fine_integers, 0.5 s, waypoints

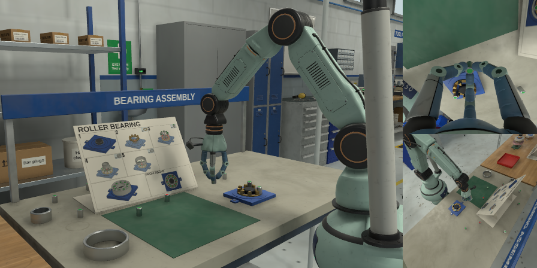R 449 -72 970, 0 1 -100, 35 -94 0, 13, tips 0 -14 147, 11 7 147, -14 8 146. Base. Camera -72 1038 1327, 45 -88 -17, -89 -46 1
44876,-7240,96975,-30870,-5558,-79,1278,0,-1388,14667,1139,691,14684,-1376,810,14627,0,0,0

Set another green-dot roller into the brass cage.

37286,-13055,95816,-30926,-5492,-38,0,0,-272,14063,-109,-155,13938,-125,109,13927,-19,3,1
